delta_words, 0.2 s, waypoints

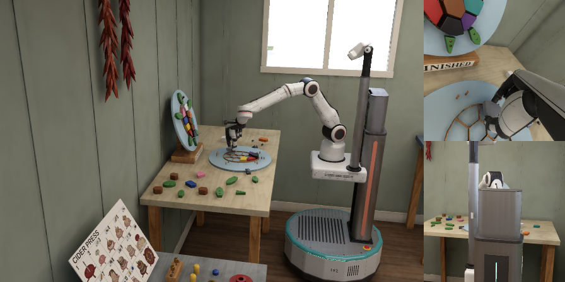R 125 972 2513, 0 100 0, -34 0 94, 21, tips 21 37 176, 22 96 178, 9 64 89, -14 61 79, -31 59 72. Base. Camera 1032, 0 35 94, 100 -1 0

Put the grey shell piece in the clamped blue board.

R right 1 down 7 near 2 tipaway 0 close 15t502515496i502485496m500500500r500500500l501500500 B500500500
